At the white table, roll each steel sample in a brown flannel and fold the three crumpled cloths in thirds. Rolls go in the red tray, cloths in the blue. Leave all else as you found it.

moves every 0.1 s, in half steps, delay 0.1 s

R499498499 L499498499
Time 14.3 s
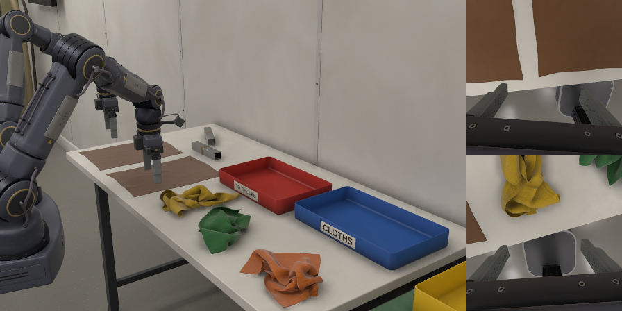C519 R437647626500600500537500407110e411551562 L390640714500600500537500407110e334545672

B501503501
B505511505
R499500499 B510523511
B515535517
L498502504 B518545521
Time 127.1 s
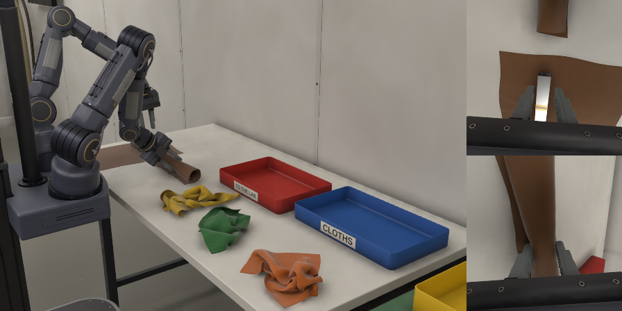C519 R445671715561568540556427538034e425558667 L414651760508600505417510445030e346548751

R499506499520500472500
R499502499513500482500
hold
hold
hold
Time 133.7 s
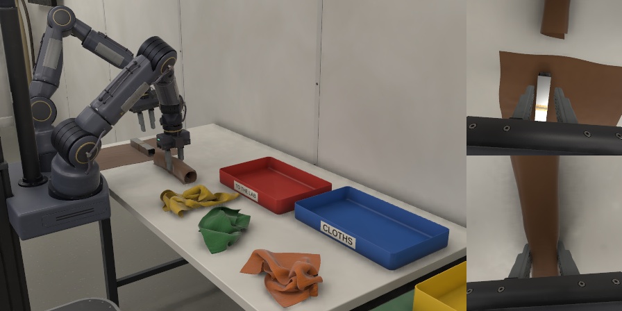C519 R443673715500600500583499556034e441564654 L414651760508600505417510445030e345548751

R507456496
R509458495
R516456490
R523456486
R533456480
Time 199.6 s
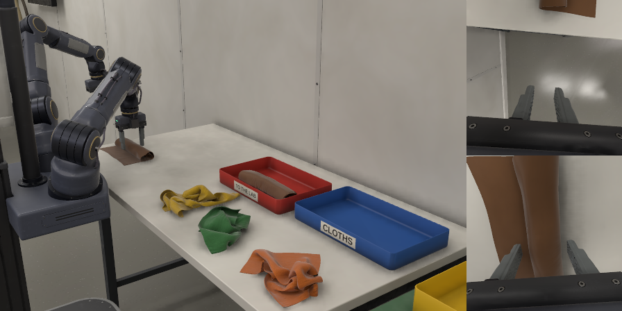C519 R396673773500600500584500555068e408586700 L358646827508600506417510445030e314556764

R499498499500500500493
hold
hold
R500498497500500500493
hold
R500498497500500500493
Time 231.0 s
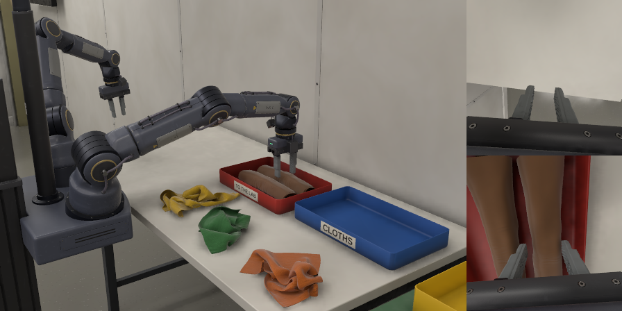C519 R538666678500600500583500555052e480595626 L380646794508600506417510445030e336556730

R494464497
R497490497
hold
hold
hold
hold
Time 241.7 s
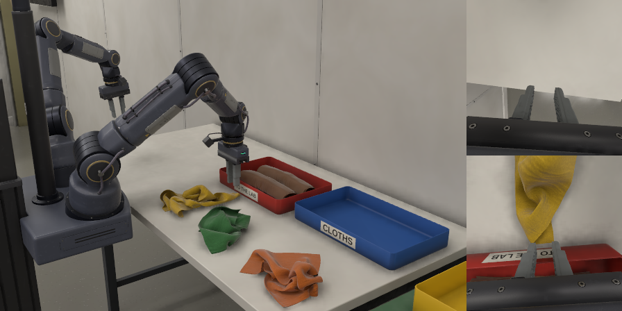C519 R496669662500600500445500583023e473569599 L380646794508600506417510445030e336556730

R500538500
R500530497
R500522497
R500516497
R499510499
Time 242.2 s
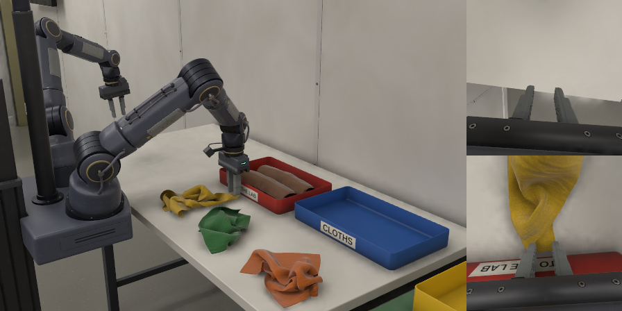C519 R496677662499600500445500583023e476573601 L380646794508600506417510445030e336556730

R499506499
hold
hold
R499502499500498500495
hold
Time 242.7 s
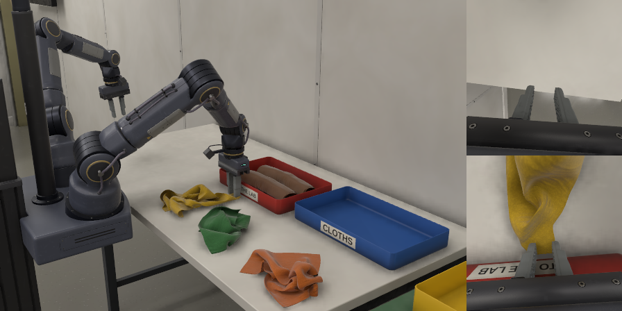C519 R496678662500600500445500583023e476573601 L380646794508600506417510445030e336556730

hold
hold
hold
hold
R500502500501500501496
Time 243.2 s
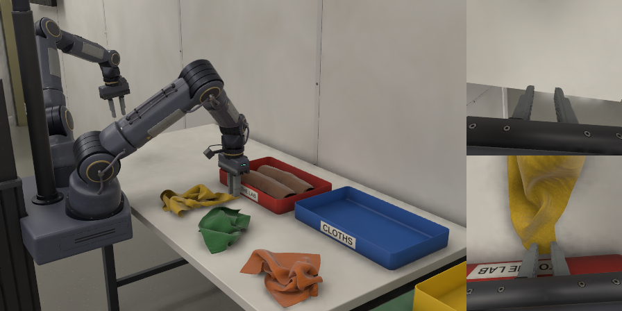C519 R496678662500600500444500583018e476573602 L380646794508600506417510445030e336556730

R500502497
R502502496500500500493
R502502493501500499493
R502502493501500499495
R503502492
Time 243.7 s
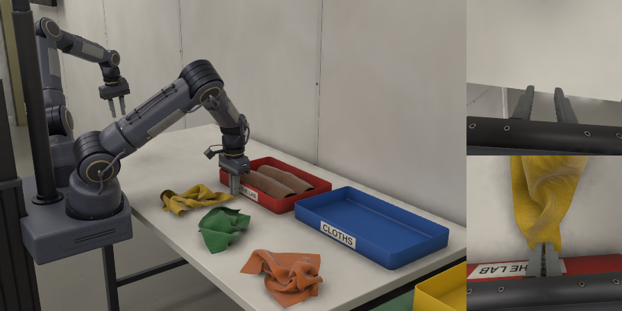C519 R496678662500600500444500583000e477574601 L380646794508600506417510445030e336556730

R503502492
R503502492
R503502492
hold
hold
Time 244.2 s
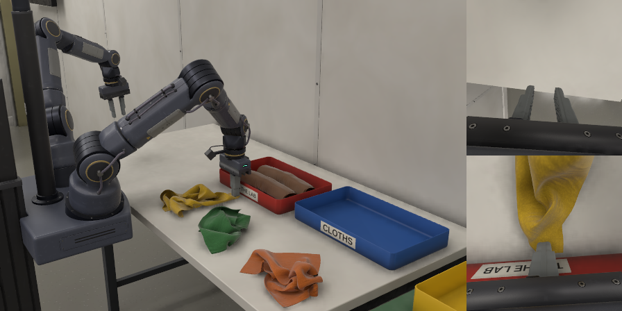C519 R497678660500600500444500583000e477573600 L380646794508600506417510445030e336556730

hold
R499494499
R497486503500500500525
R496486504499500499500
R496492504496500498500
R497498503494500497500
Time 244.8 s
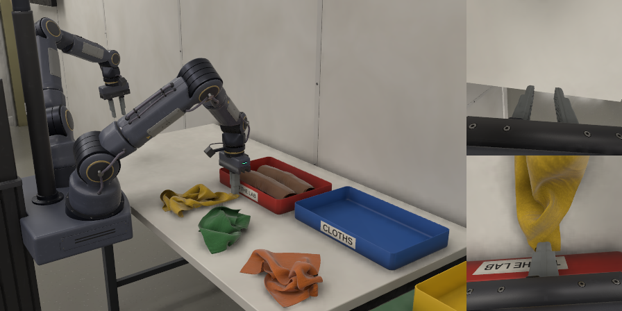C519 R496676661500600499444501583000e476572600 L380646794508600506417510445030e336556730

R497498503494500497500
R497498500497500497500
hold
hold
hold
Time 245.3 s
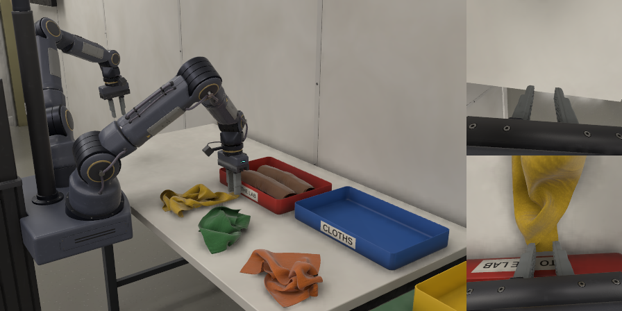C519 R496676662502600496444504583025e475572603 L380646794508600506417510445030e336556730

hold
R501504499
R503510500
R501510499
R499508499
hold
R499502499
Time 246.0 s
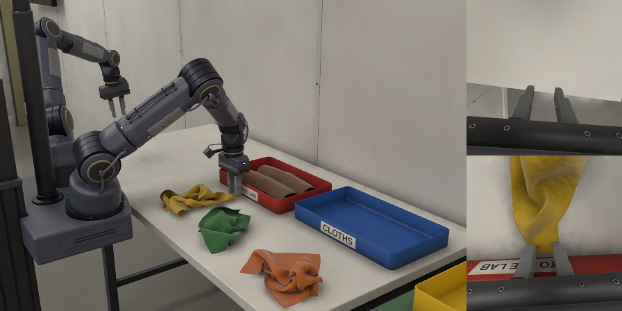C519 R496678662502600496444504583025e476573604 L380646794508600506417510445030e336556730

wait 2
R500504497500500500496
R500504497500500500492
R499504496
R500504494499500499493
R503504492
R503504492500500500493
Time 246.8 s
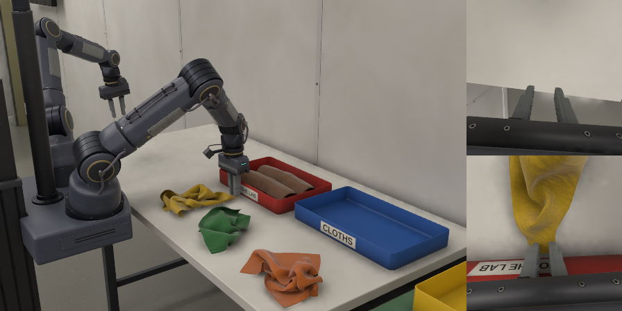C519 R496678662502600496444504583013e476573604 L380646794508600506417510445030e336556730

R503504492500500500493
R503504492500500500495
R502504490
R502504490
R503504492
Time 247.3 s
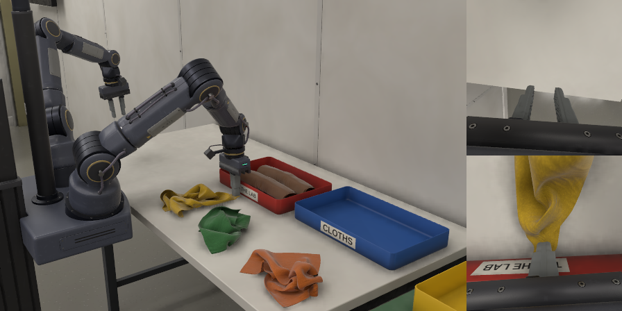C519 R497678661502600497444504583000e476573603 L380646794508600506417510445030e336556730

R503504492
hold
hold
hold
R499496496501500501500
R497486497503500503500
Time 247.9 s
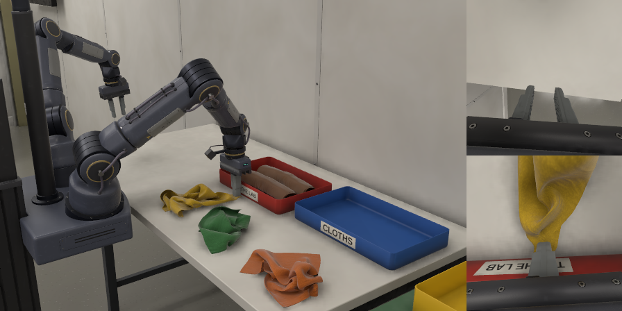C519 R498678660502600496444504583000e476573602 L380646794508600506417510445030e336556730

R496478496506500503500
R494470494506500503540
R493460490504500502540
R493454487501500501540
R493458484501500501540
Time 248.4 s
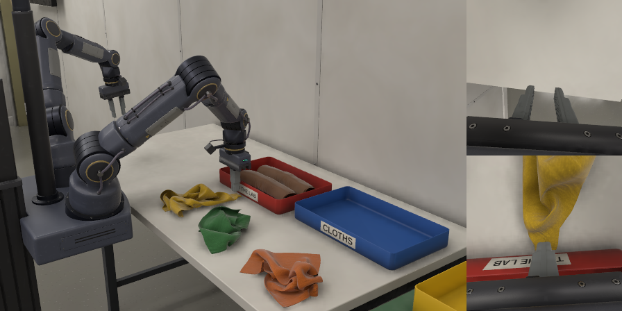C519 R497672659500600500444500583000e474570597 L380646794508600506417510445030e336556730

R492464486500500500540
R496480490500500500535
R497492497
hold
hold
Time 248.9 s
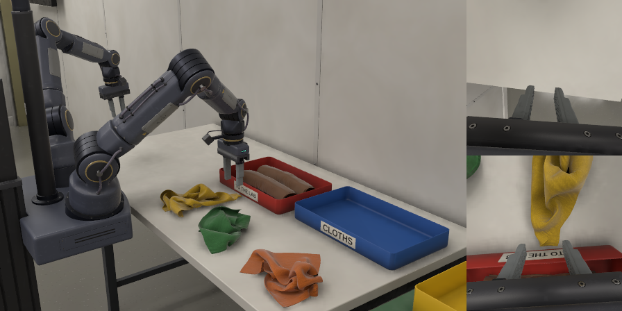C519 R496665657500600500444500583055e471566594 L380646794508600506417510445030e336556730

hold
R503516503
R505532509
R508538511500500500503
R507536510
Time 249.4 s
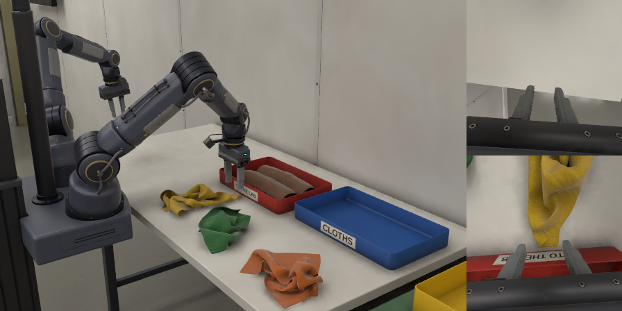C519 R496669658499600500444499583055e473568595 L380646794508600506417510445030e336556730

R504532504
R503526503
R501520501
R499518499
R500514497
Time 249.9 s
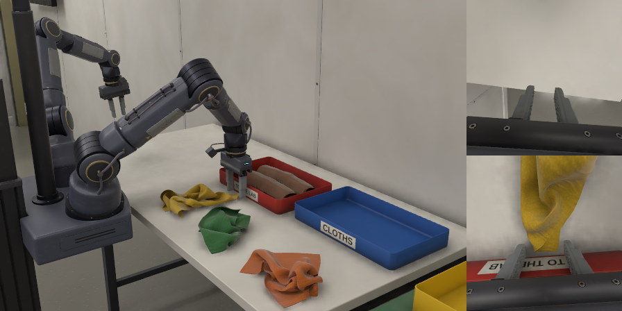C519 R498676660499600500444500583058e476572599 L380646794508600506417510445030e336556730

R500510497
hold
R499502499
R499500499
hold
R499500499500500500492
hold
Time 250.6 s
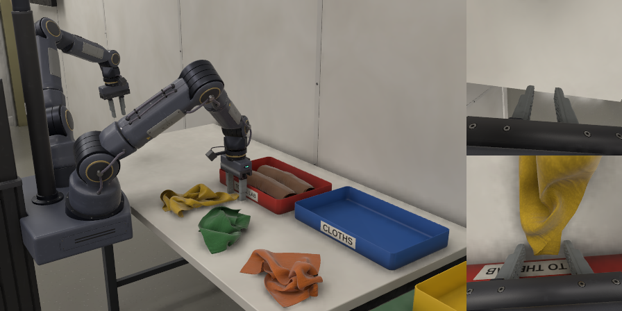C519 R498678660500600500444500583058e477573600 L380646794508600506417510445030e336556730

hold
hold
R499500499500500500493
hold
hold
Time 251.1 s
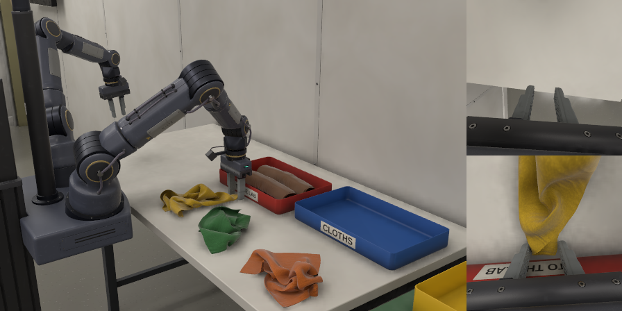C519 R497678660500600500444500583043e477573600 L380646794508600506417510445030e336556730

R500500497501500501493
hold
hold
hold
R499500499500500500493
hold
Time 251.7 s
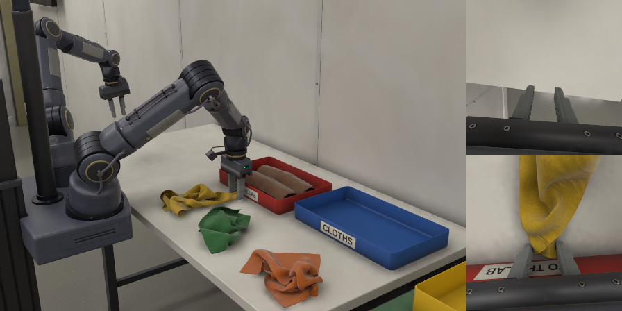C519 R498678660499600500444499583036e477574600 L380646794508600506417510445030e336556730

hold
hold
R499500499500500500493
hold
R499500499500500500497
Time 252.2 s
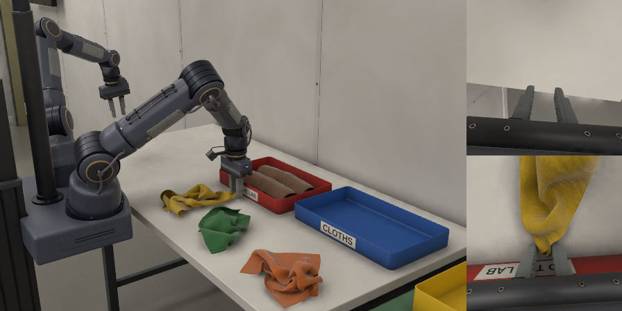C519 R498678659499600500444500583022e477574600 L380646794508600506417510445030e336556730

R499500499501500499490
R499500499501500499495
hold
hold
R499500499500500500493
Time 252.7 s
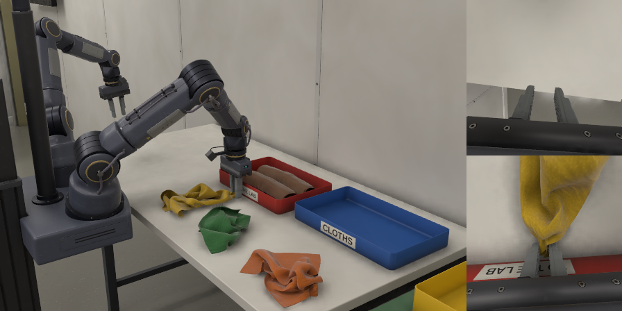C519 R497678660500600500444500583014e477573600 L380646794508600506417510445030e336556730

R500500497500500500492
R500500497501500501492
R500500497501500501492
R499500499500500500500
R497500500500500500494
R497500500500500500495
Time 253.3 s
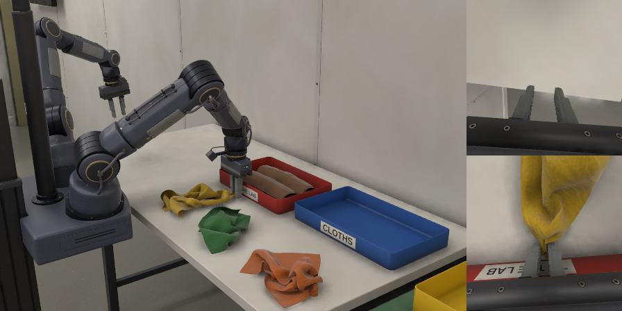C519 R498678659500600500444500583011e477573599 L380646794508600506417510445030e336556730

R499500499500500500494
hold
hold
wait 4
R496490496
R492478494
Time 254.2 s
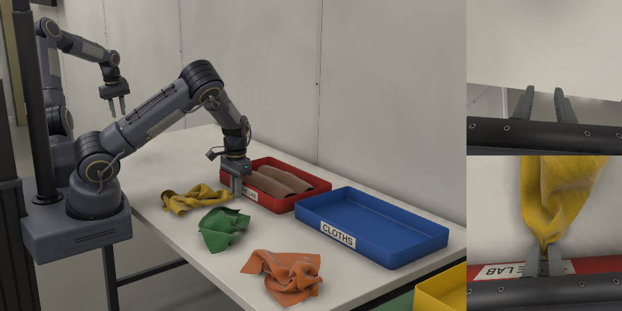C519 R497678660500600500444500583010e477573600 L380646794508600506417510445030e336556730

R490470493
R490468493
R489464491
R487462490500502500500
R486460491500516500500
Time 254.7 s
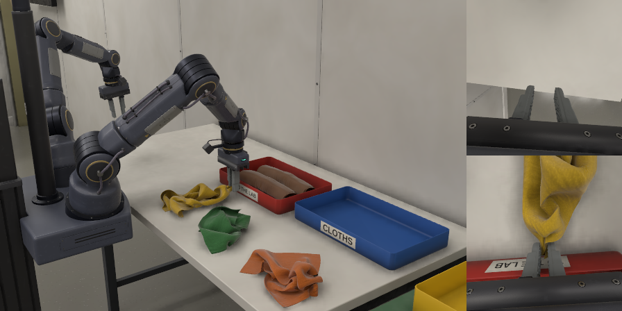C519 R495671658500600500444500583010e473569597 L380646794508600506417510445030e336556730

R482458495500530500500
R479456498500536500500
R473452501500536500500
R472450502500536500500
R470450504500534500500
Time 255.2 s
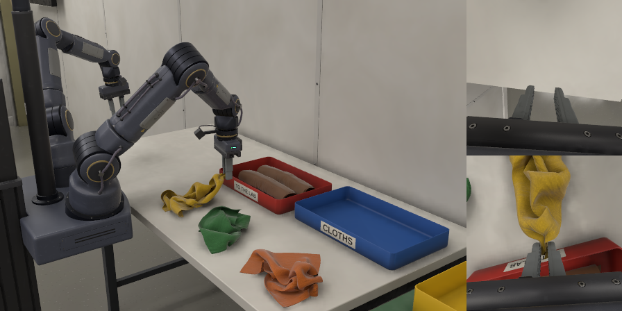C519 R490660657500600500466500594010e467561594 L380646794508600506417510445030e336556730

R480468502500522503500
R492488500
R500500497500500500500
hold
hold
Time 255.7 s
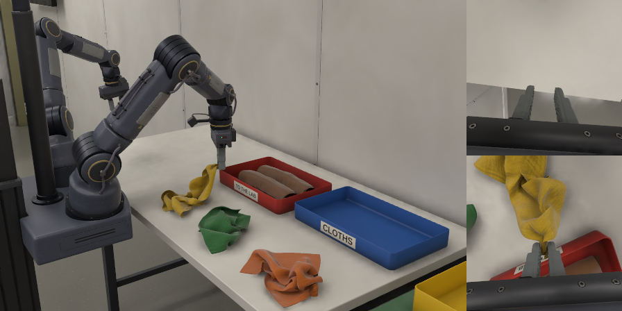C519 R486654658499600500481500598010e463557594 L380646794508600506417510445030e336556730

R500498497
hold
R497490497503498497500 L504498490497500497520
R486468497506494489500 L518496472489500494500
R476446495509492483500 L531494454482502490500
R475438497510490482500 L537492448478502488500
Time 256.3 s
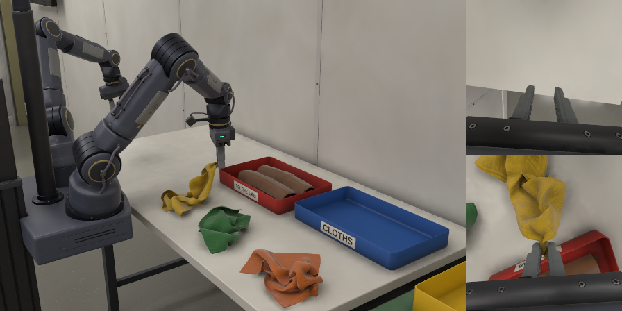C519 R485651658503600502479499598010e460555592 L382646791510600502418509444030e336556730

R475438497510490482500 L538492447478502488500
R477438499510490482500 L538492450478502488500
R477436499509488480500 L537494448478500488500
R479436501509488480500 L537492448478500485500
R480436505510490482500 L537492448478502485500
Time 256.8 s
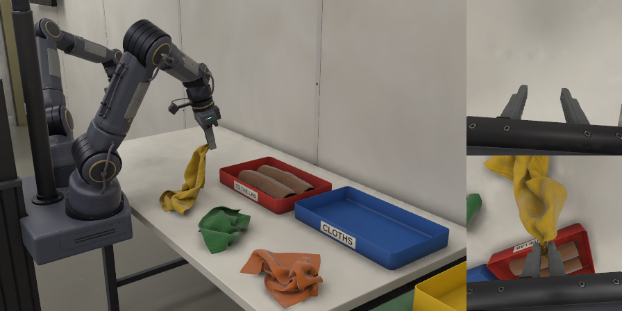C519 R479635658519597512469494595010e445546583 L392644779520596482418507444050e336557731

R484436507510490482500 L535492450478502488500
R486434508510490479500 L538490447478502488500
R487436510510492479500 L537490448478500488500
R487434510510492479500 L537490448479500487500
R488434511509494478500 L535492450479502487500
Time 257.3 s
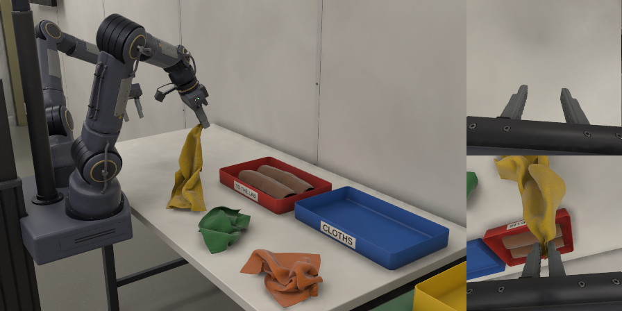C519 R475618660535591523459492591010e432542575 L402642765530588463418505443050e336559733

R488432511509494478500 L535490450478502488500
R488432514509494478500 L537490448478502488500
R488432514509494478500 L537490448479502487500
R488432514509494478500 L535490450479500487500
R488430514509494478500 L536488451476500487500
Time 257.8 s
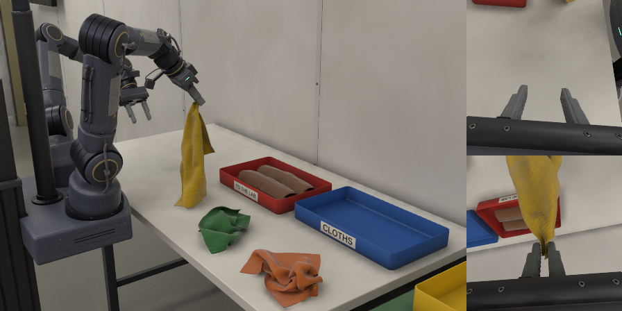C519 R472601664551580533453494588010e424541570 L411640753539575447417503444050e336562736

R487430515509494478500 L536488451476502487500
R488430517509494478500 L535488450478502488500
R488432517509494478500 L535488450479500487500
R488428517509494478500 L535488450479500487500
R487430518509494478500 L534490451478502488500e501530524
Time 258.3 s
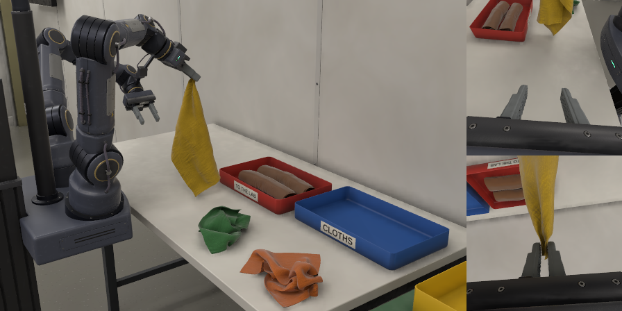C519 R469582669563565542447497585010e420541567 L421638740546558433417501444050e337566741

R490440515507496482500 L529490458482502490500
R494466508504498490500 L516494476489500494500
R497488500
R499498496501500499500
hold
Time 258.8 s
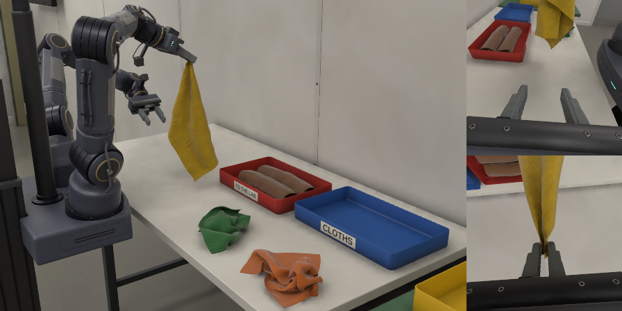C519 R467571672569555547444500583010e420541567 L427636732549545426417500445050e338571744

hold
hold
hold
hold
L499500499
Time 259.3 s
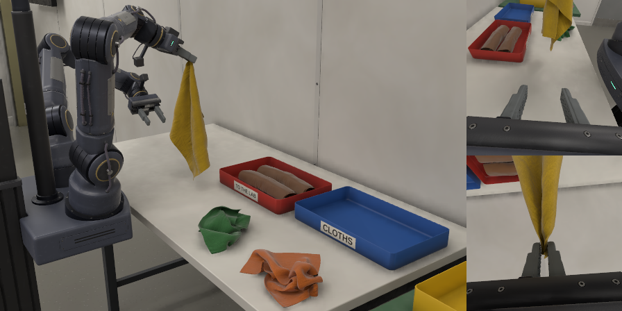C519 R467571672570554547444500583010e420541567 L427636733549545426417500444050e337571744

hold
hold
hold
hold
B500503500
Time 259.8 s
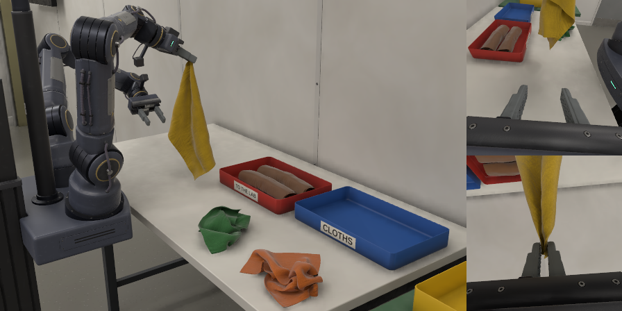C519 R467571672570554547444500583010e420541567 L427636733549545426417500444050e337571744

B500513500
B500528500
B499544501
R493498507 B499554501
B499558501
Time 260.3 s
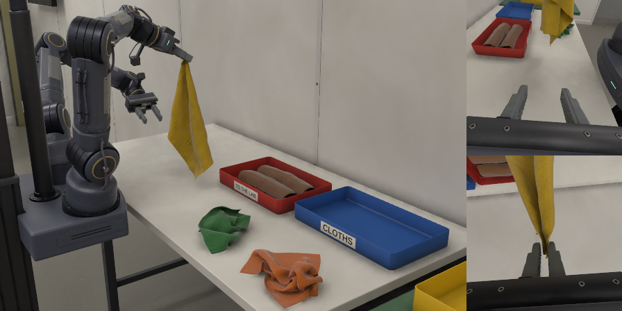C519 R462571680569554547444500583010e414541575 L422636741549546426417500444050e332571753

B500557501
B500553501
B500544500
B499529500
B499514500
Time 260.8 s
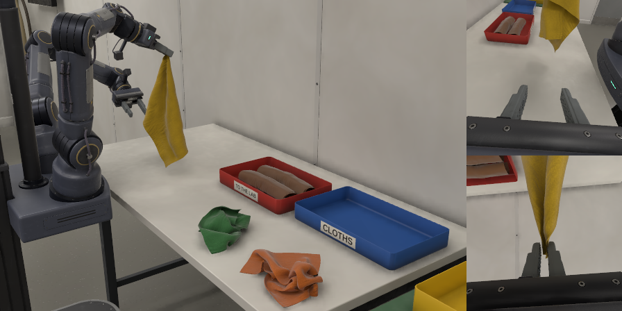C519 R445571705570555547444500583010e399541599 L405636765550545426417500444050e316571776

hold
hold
hold
hold
hold
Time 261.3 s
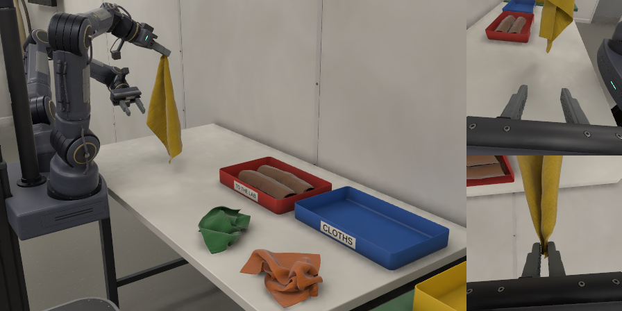C519 R444571707569554547444500583010e396541601 L403636767549545426417500444050e314571779

hold
hold
hold
hold
hold
